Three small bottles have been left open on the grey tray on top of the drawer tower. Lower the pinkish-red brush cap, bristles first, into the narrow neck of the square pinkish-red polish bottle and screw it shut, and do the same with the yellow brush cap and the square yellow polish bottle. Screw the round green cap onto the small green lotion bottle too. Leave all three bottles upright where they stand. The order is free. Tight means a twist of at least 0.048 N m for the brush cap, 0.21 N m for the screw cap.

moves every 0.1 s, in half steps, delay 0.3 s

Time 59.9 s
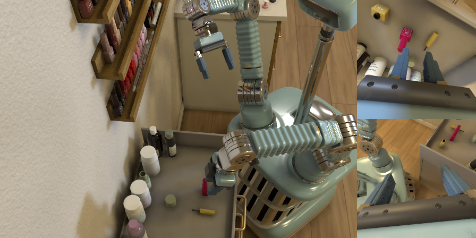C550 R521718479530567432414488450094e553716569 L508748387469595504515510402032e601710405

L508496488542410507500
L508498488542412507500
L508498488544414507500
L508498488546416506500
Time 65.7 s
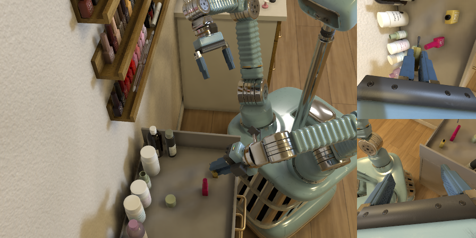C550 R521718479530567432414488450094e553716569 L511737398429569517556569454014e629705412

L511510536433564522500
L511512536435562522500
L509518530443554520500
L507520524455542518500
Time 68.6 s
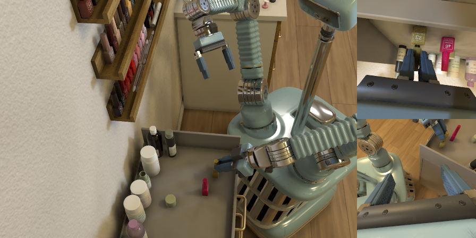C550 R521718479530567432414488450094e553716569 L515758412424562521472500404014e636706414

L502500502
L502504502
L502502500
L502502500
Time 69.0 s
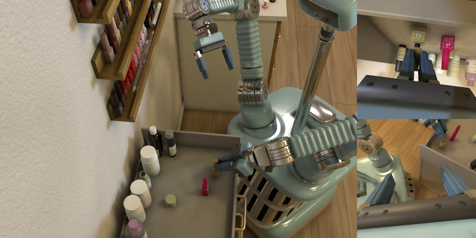C550 R521718479530567432414488450094e553716569 L515757412424562521473500404014e636706414

hold
hold
hold
L502496500500500500520
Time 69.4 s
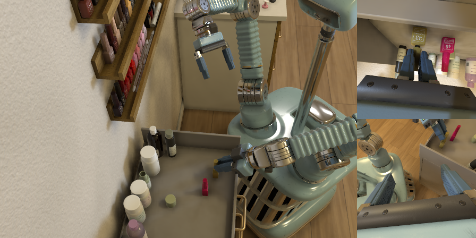C550 R521718479530567432414488450094e553716569 L515758412424562521472500404014e636706414

hold
hold
hold
L500498500500498496500
L500498500504494490500
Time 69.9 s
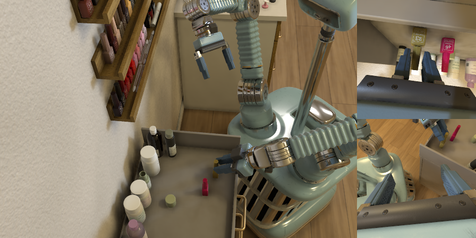C550 R521718479530567432414488450094e553716569 L515758412425562521472500404034e636706414

L500498502507488478500
L500498504511482464500
L498496502512474454500
L498496500512466446500
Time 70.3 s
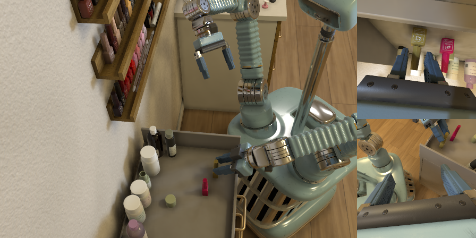C550 R521718479530567432414488450094e553716569 L514758412426564521474501403034e635706414

L500494500510460444500
L500494500506458444500
L502492500504456444500
L502492502500454446500
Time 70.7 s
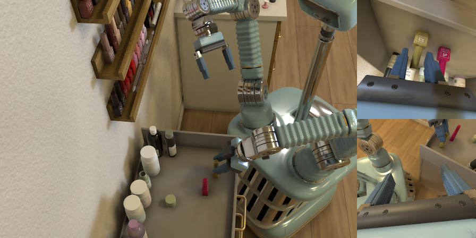C550 R521718479530567432414488450094e553716569 L514758412446583516493514401034e625705413

L502492502498448452500
L502492502497440460500
L502494500499426470500
L502496502501412484500
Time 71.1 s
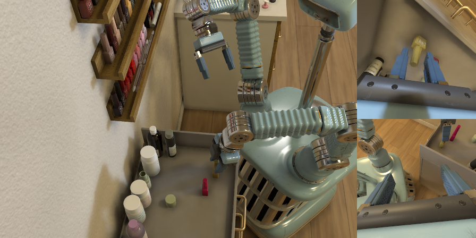C550 R521718479530567432414488450094e553716569 L514757412478597506529512405034e606706413

L504498500500402492500
L504498500500396498500
L502498500500392500500
L502498500500392502500
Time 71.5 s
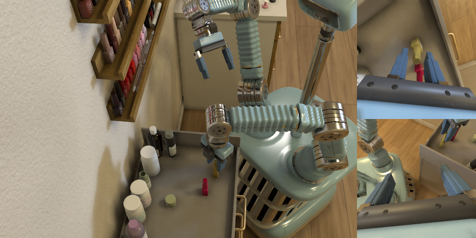C550 R521718479530567432414488450094e553716570 L514756412499600500573501432034e594708416

L502500500500392500500
L502500500500392500500
L502498500500392500500
L502498500500392502500
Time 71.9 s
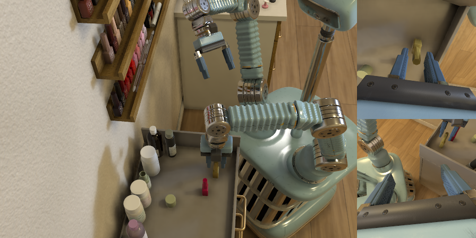C550 R521718479530567432414488450094e553716570 L514756412500600500600500501034e593708419

L502498500500396502500
L502498500500402500500
L502498500500420500500
L502498500500444500500
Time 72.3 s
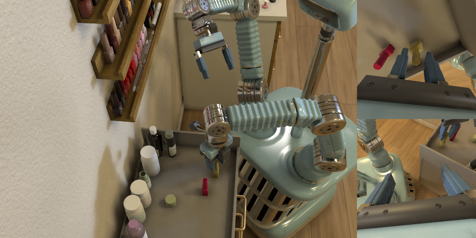C550 R521718479530567432414488450094e553716569 L514757412500600500572500569034e593707421

L502496500500468500466
hold
hold
L502498500500500502500
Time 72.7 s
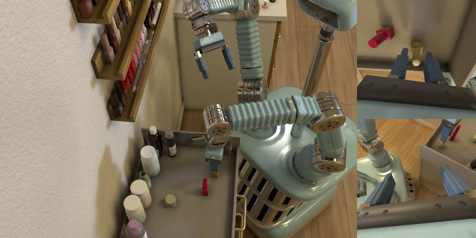C550 R521718479530567432414488450094e553716569 L514757412500600500523500597034e593707423

hold
hold
hold
hold
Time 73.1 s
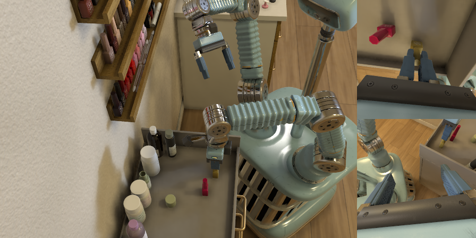C550 R521718479530567432414488450094e553716569 L514757412500600500518500598014e593707424

L502500500
L502502500
L502506500500524500500
L502506500500566500500
L502506500500600500500
L502506500500612500500
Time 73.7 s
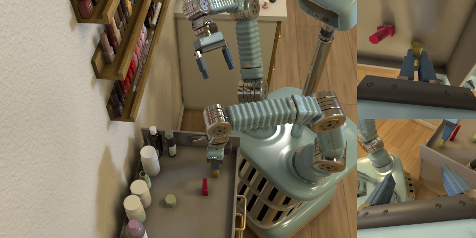C550 R521718479530567432414488450094e553716569 L514757412500600500519500598014e593707424

L502506500500614500500
L502506500500614500500
L502506500500614500500
L502506500500614500500
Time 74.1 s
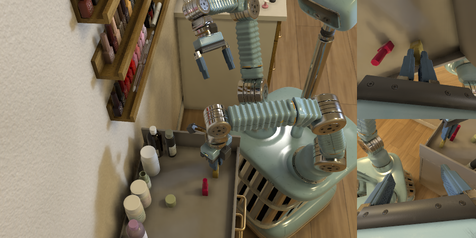C550 R521718479530567432414488450094e553716569 L514757412500600500582500557014e593707421

L502506500500616500500
L502506500500614500500
L502508500500616500500
L502508500500616500500
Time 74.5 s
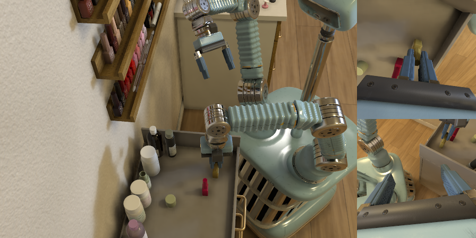C550 R521718479530567432414488450094e553716569 L514757412500600500600500492014e593708419

L502506500500614500500
L502506500500614500500
L502506500500614500500
L502506500500614500500
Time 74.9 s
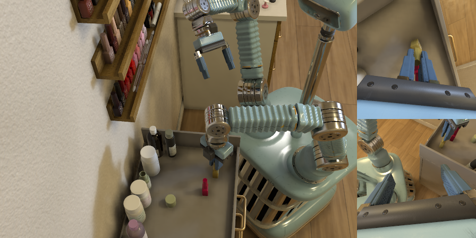C550 R521718479530567432414488450094e553716569 L514757412500600499563500422014e593709416

L502508500500614500500
L502506500500614500500
L502506500500616500500
L502506500500614500500
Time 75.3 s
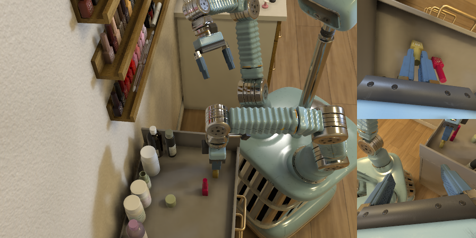C550 R521718479530567432414488450094e553716569 L514757412499600500479500402014e594710412

L502506500500614500500
L502508500500614498500
L502506502500614498500
L502508502500616500500
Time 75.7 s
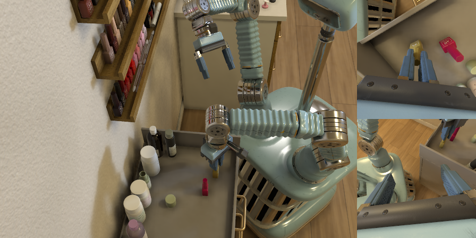C550 R521718479530567432414488450094e553716569 L514757412499600500421499439014e594710410

L502508502500616500500
L502506500500614500500
L502506500500616498500
L502506500500616500500
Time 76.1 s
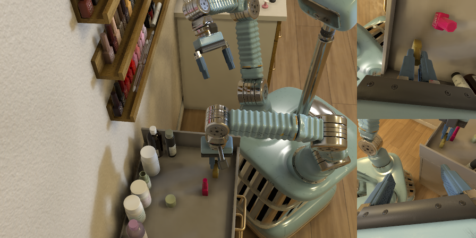C550 R521718479530567432414488450094e553716569 L514757412499600500403499523014e593712407

L504506500500614500500
L504506500500604500513
L502506500500566500500
L502504500
